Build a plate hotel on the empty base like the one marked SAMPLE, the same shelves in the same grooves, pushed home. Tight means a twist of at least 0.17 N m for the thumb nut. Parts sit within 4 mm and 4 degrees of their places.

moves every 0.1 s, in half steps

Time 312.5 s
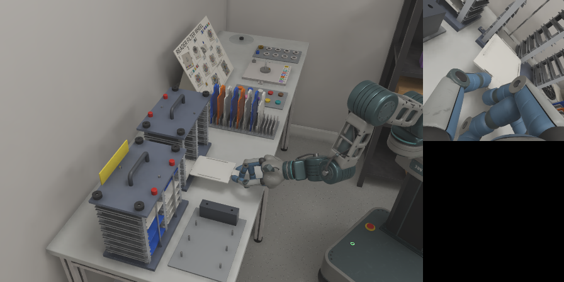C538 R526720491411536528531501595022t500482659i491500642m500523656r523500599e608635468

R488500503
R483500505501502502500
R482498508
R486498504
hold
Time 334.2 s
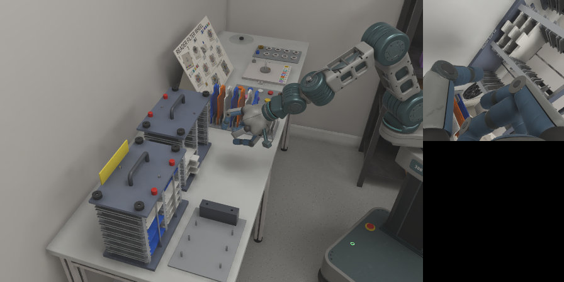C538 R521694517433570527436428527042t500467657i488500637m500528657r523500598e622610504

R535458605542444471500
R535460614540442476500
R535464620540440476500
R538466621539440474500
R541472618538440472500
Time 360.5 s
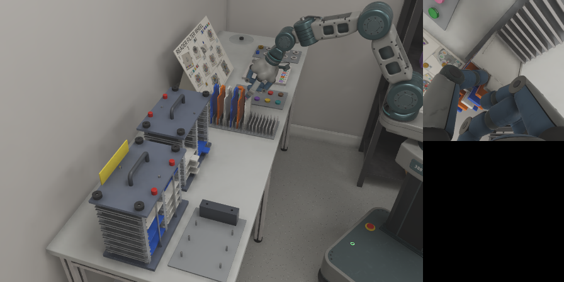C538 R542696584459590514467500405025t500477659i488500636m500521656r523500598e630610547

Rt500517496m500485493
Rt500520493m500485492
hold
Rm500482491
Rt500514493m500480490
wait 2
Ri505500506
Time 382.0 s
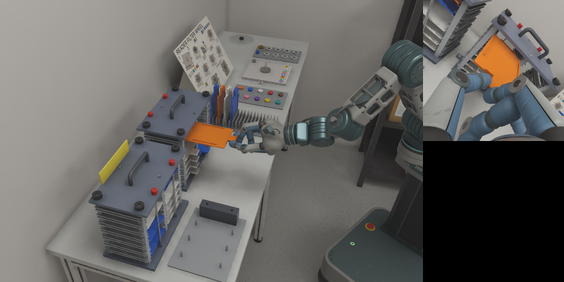C538 R522685492411534529531501595022t500483659i493500644m500524657r523500599e627611476

R455500513
R432502523
R420500526498500501500
R415500526
R417500525
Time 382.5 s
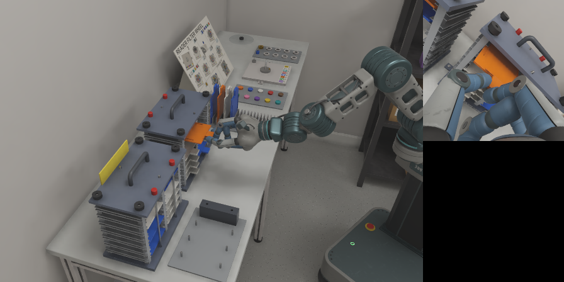C538 R503685499411534530532502595022t500483659i493500644m500524657r523500599e617617481

R435498520
R454498516
R467498510
R475500509
R485500506
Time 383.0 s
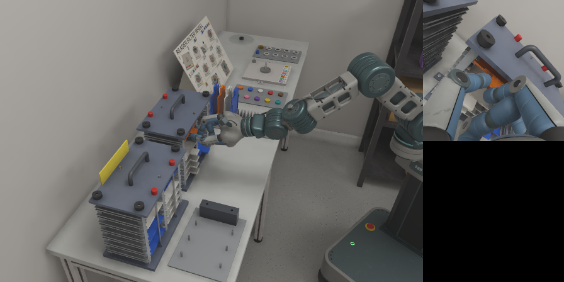C538 R492685502411534529532502595022t500483659i493500644m500524657r523500599e610624485

hold
Ri502500501
Ri504500502
Ri506500503
Ri508500505
Rt500490498i494500493m500508500
Rm500507499
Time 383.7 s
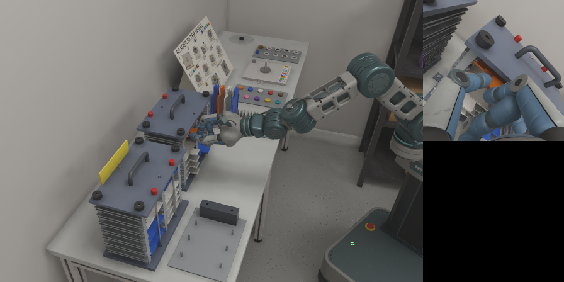C538 R492685502411534529532502595024t500482658i493500642m500524657r523500599e609624485

Rt500490497
Rt500488499i496500496m500504500
Rt500491501m500500501
Rt500495502m500498501
Rt500500501
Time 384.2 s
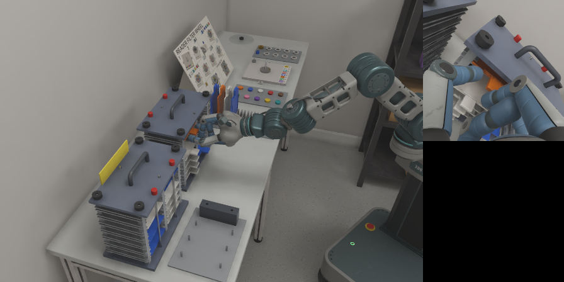C538 R492685502411534529532502595046t500466657i489500638m500531657r523500598e609624485

hold
hold
Rt500501500
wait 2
R527498492505498496500
R554496489515496489500
R558486507532488477500
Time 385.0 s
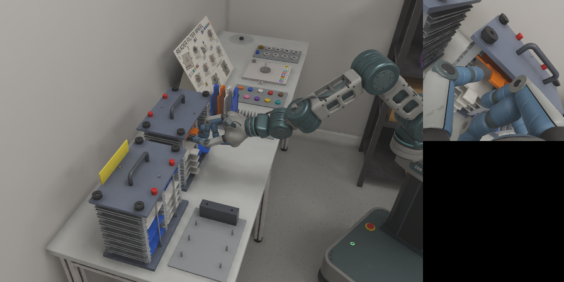C538 R497685501411536529530497595042t500467657i489500638m500529657r523500598e613620484

R542478536547480464500
R529472561557474455500
R522468571558470453500
R520466574555466452500
R516468580553464451500
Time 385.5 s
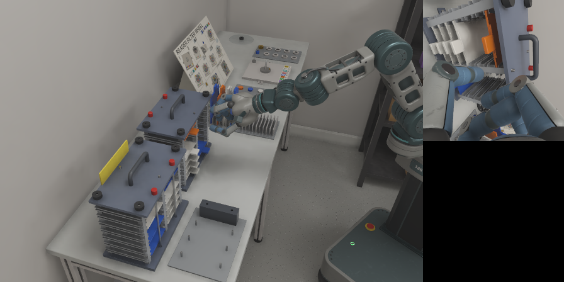C538 R506679513420552531501450587042t500467657i489500637m500529657r523500598e621611495

R515470585551462451500
R517476584550458454500
R519482588549454457500
R523488592549452457500
R525494596547448458500
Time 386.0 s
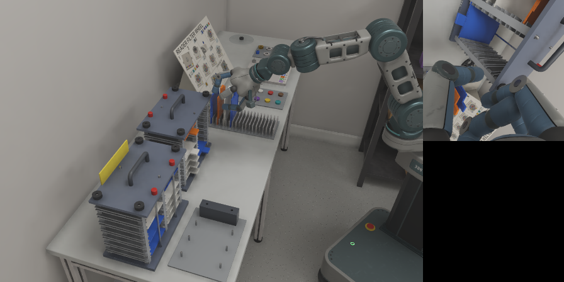C538 R512673536435569531447429547042t500467657i489500637m500529657r523500598e622609509

R526500598545446458500
R526508600541440460500
R527512597539436459500
R529514596535432461500
R527516591531426462500
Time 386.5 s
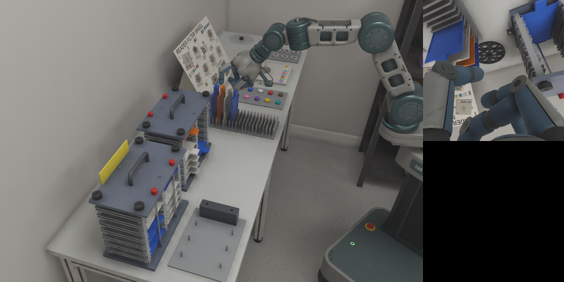C538 R520675564449582527414454476042t500467657i489500637m500529657r523500598e622610525

R526522589530420463500
R525526587528414464500
R525534583526410465500
R521542574522414466500
R515550548516436476500
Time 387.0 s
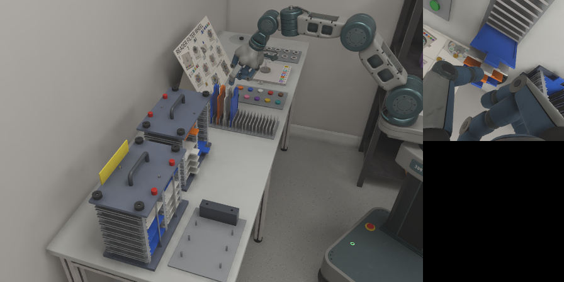C538 R528683586463592513452493413042t500467657i489500637m500529657r523500598e617620546

R506550524510460487500
R502530505504480494500
R501510502
hold
hold
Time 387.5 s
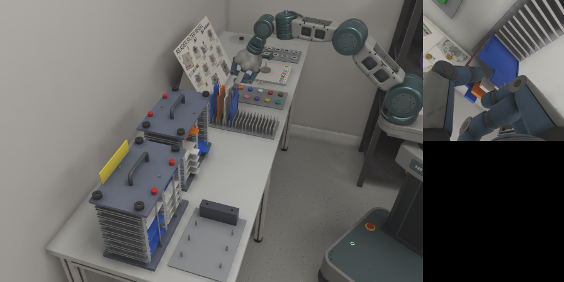C538 R529690589467594510469499405042t500467657i489500637m500529657r523500598e615625551

R497510499
R497520499
R499524498
R500518500503502501500
R500512500
